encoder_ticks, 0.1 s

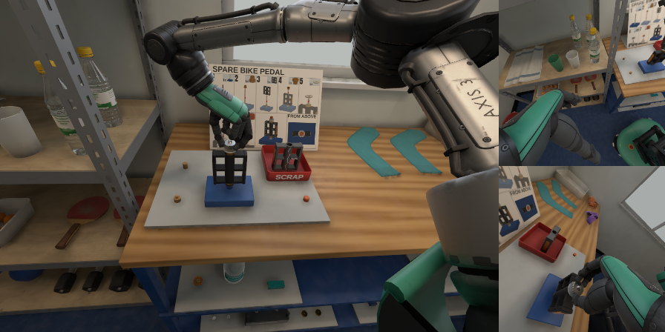R joints 130 22 -126 77 114 -113 161, 515 -208 1030, 0 0 -100, -51 -86 0, 20, tips 15 27 125, 24 63 125, 6 61 125, -10 43 56, -22 42 51. L joints 92 71 -34 96 103 -115 32, 401 347 1208, -31 -29 -91, -95 13 29, 96, tips 15 12 123, 21 -106 124, 4 -106 125, -13 -107 122, -28 -104 102. Torso joints 228. Base. Head -28 32. Camera 142 -41 1290, 67 -40 -63, -47 -88 7
3532,2300,616,2924,3340,765,3883,20,15,27,125,24,63,125,6,61,125,-10,43,56,-22,42,51,3100,2860,1657,3140,3218,743,2413,96,15,12,123,21,-106,124,4,-106,125,-13,-107,122,-28,-104,102,228,0,0,2048,1729,2407

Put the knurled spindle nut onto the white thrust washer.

3527,2296,615,2914,3350,761,3901,5,17,40,122,22,55,124,6,57,124,-10,43,56,-22,42,50,3100,2860,1658,3140,3219,743,2413,96,15,12,123,21,-106,124,4,-106,125,-13,-107,122,-28,-104,102,228,0,0,2048,1729,2408
